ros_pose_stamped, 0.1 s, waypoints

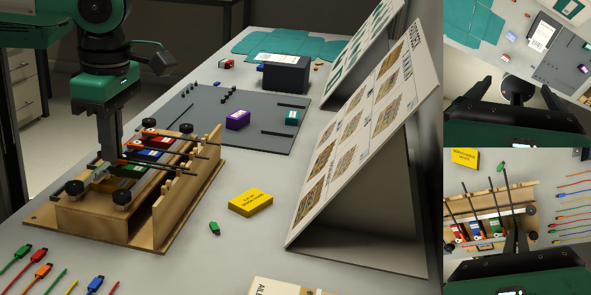R 380 -656 115, 0 1 -100, -28 -96 -1, 6. L 562 110 319, 0 0 -100, 0 -100 0, 110. Base. Camera 525 -1298 431, 2 90 -43, 100 0 3
right_pose: {position: {x: 0.3804, y: -0.6559, z: 0.1150}, orientation: {x: -0.990, y: 0.142, z: 0.000, w: 0.003}}
right_gripper: {position: 0.0057}
left_pose: {position: {x: 0.5625, y: 0.1104, z: 0.3188}, orientation: {x: -1.000, y: 0.000, z: 0.001, w: 0.001}}
left_gripper: {position: 0.1100}
base: {forward: 0.0000, left: 0.0000, turn_left: 0.000}

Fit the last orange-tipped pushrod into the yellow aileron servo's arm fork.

right_pose: {position: {x: 0.3752, y: -0.6749, z: 0.1062}, orientation: {x: -0.989, y: 0.146, z: 0.001, w: -0.003}}
right_gripper: {position: 0.0004}
left_pose: {position: {x: 0.5627, y: 0.1109, z: 0.3186}, orientation: {x: -1.000, y: 0.000, z: 0.001, w: 0.000}}
base: {forward: -0.0001, left: 0.0002, turn_left: 0.000}
